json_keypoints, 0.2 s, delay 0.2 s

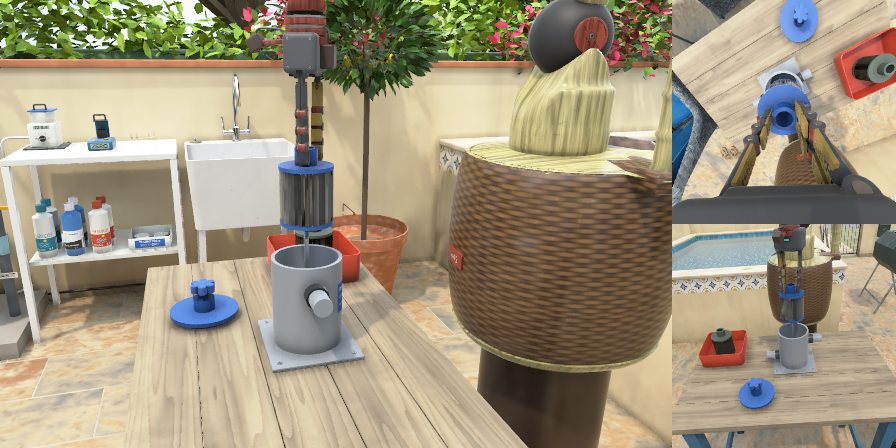R 468 -10 1150, 0 0 -100, -30 -95 0, 36. Camera 549 844 1291, -14 -94 -30, -99 15 0
{"arm": {"points": [468.1, -10.0, 1270.4, 476.8, 16.6, 1150.4, 460.1, -36.9, 1150.4]}}

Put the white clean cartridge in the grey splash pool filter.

{"arm": {"points": [467.1, -9.9, 1256.1, 474.5, 12.3, 1136.1, 460.6, -32.2, 1136.1]}}
